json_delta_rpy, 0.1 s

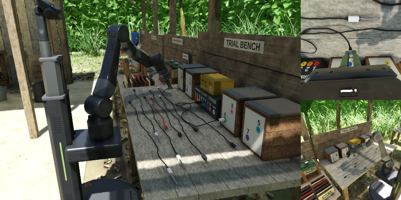R 556 329 78, 42 4 -91, -10 100 0, 12. Base. Camera 152 -1291 512, 15 94 -30, 99 -17 -3

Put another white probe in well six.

{"arm": {"position": {"x": 9.0, "y": -0.6, "z": -4.6}, "rotation": {"roll": 0.1, "pitch": -0.1, "yaw": -0.9}, "grip": 0.01}}
